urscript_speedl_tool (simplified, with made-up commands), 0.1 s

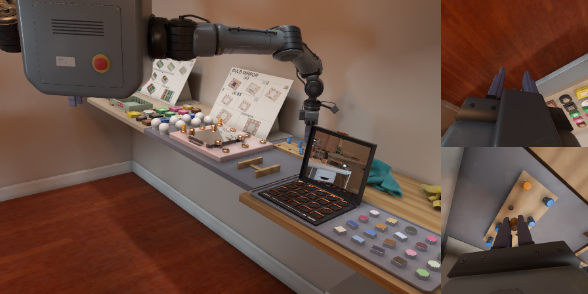R 376 475 1487, 1 100 0, -15 0 -99, 17. L -596 402 1619, 0 100 0, 18 0 98, 38. Base. Camera 543, 2 33 94, 100 -5 0

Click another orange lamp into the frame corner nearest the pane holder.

right: speedl(in_tool([-0.199, 0.080, -0.017, 0.00, 0.00, 0.00]), a=5)
right: rq_move(255)
left: speedl(in_tool([0.000, 0.000, 0.000, 0.00, 0.00, 0.00]), a=5)
left: rq_move(152)
set_base([0.000, 0.000, 0.00])
